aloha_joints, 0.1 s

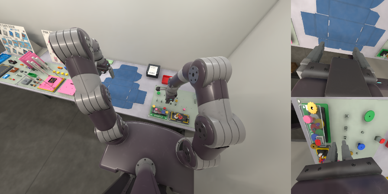R joints -21 21 31 102 -1 26 100, 387 -63 82, -1 -1 -100, 98 19 -2, 18. L joints 33 27 6 95 0 52 -33, 417 417 212, 0 0 -100, 0 -100 0, 94. Torso joints 698. Base. Camera 7 18 753, 48 12 -87, 24 -97 0
[0.569, 0.465, 0.105, 1.655, 0.000, 0.916, -0.569, 1.00, -0.369, 0.372, 0.541, 1.783, -0.011, 0.460, 1.754, 0.19, 0.698, 0.000, 0.000, 0.000]

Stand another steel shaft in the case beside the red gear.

[0.569, 0.465, 0.105, 1.655, 0.001, 0.917, -0.570, 1.00, -0.420, 0.471, 0.508, 1.666, 0.002, 0.502, 1.662, 0.19, 0.698, 0.000, 0.000, 0.001]
